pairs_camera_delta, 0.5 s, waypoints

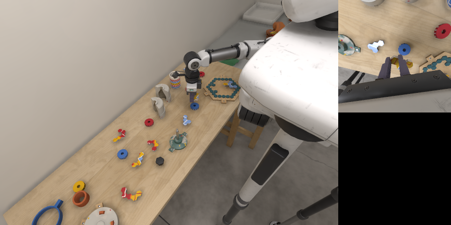R 119 -76 969, 8 66 75, 13 -75 65, 21. Base. Camera 1662, -9 -65 -75

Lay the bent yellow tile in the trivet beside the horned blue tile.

position x=+138 y=-105 z=+96 rotation rx=+2.7 ry=+16.7 rz=+19.4 grip=-9 | base forward=+0 left=+0 turn_left=+0.0
